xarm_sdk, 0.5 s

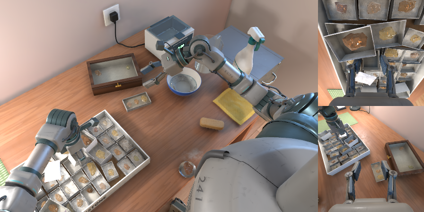R 522 -213 960, 48 67 -57, 81 -58 1, 56. L 520 119 806, -1 1 -100, -100 5 1, 51. Base. Camera 66 209 1656, 39 -43 -81, -71 -71 3
right.set_servo_cartesian([521.5, -213.3, 959.6, 179.3, -55.1, 55.2])
right.set_gripper_position(492)
left.set_servo_cartesian([520.3, 118.9, 806.3, 179.5, 0.5, -93.0])
left.set_gripper_position(451)
base.move(0.0, 0.0, 0.0)

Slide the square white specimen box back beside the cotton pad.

right.set_servo_cartesian([521.6, -213.5, 959.5, 179.3, -55.2, 55.1])
left.set_servo_cartesian([519.7, 126.5, 845.7, 180.1, -1.1, -92.0])
